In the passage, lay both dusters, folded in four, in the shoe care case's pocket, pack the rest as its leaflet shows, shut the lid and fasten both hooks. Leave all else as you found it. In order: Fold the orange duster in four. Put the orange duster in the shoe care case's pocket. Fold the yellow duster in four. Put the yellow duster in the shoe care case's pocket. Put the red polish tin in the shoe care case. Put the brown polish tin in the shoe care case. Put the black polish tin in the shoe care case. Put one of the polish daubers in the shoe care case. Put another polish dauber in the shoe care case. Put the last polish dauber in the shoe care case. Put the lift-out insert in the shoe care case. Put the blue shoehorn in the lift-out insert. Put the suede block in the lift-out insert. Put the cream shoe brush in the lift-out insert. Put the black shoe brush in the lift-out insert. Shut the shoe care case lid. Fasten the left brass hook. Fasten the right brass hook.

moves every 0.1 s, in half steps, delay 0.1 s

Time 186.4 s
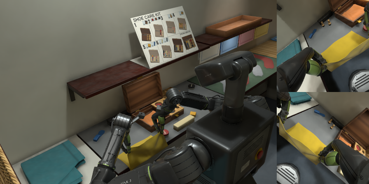C529 R515705512511597477427524564000t516540625i524550626m508549627r490543556l478542551e594684530 L473705477522597487556477420000t515462624i524451625m504454624r490457556l478458551e455683397

R473518530497500498500 L476518530495500496500
R479522527497500498500 L479522527
R481524523497502498500 L481526523497500498500
R482526519498502496500 L484526520497500498500
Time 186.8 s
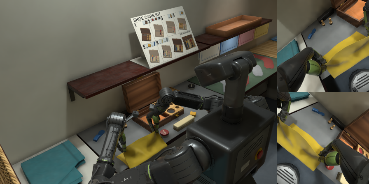C529 R509710519514596474427528563000t516540625i524550626m508549627r490543556l478542551e591683530 L467709484524596483555472421000t515462624i524451625m504454624r490457556l478458551e456684403

R482526519498500496500 L485526519497500498500
R486524517 L488524516496500499500
R490524512498500499500 L490524512
R493524509498500499500 L493522509498500499500
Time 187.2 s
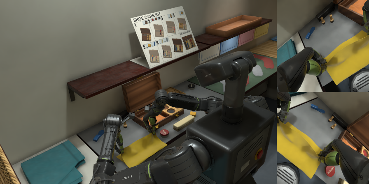C529 R505716524516595472428531563000t516540625i524550626m508549627r490543556l478542551e588684528 L463715488527594480554468422000t515461624i524451625m504454624r490457556l478458551e457685406

R494522508498500499500 L495522506
R494520508498500499500 L495522506498500499500
R495520506498500499500 L495520506
R496514505 L496514505498500499500
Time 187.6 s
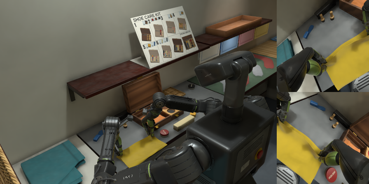C529 R503722526518594470429533562000t516540625i524550626m508549627r490543556l478542551e587685527 L461721490528594479554467422000t515461624i524451625m504454624r490457556l478458551e459686408

R499508504 L500508503
R502502501500500500500 L502502501
hold
R501498498 L501498498
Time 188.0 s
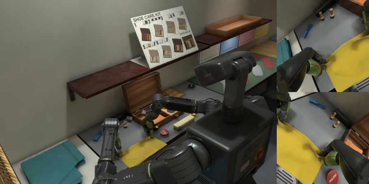C529 R503724526518594470429534562000t516540625i524550626m508549627r490543556l478542551e586686527 L461723491528593478553466423000t515461624i524451625m504454624r490457556l478458551e459687409

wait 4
L504498498
hold
hold
hold
R501496498503500502500t501520492i497492496m497491494 L500498500t501486494i498507497m501504497
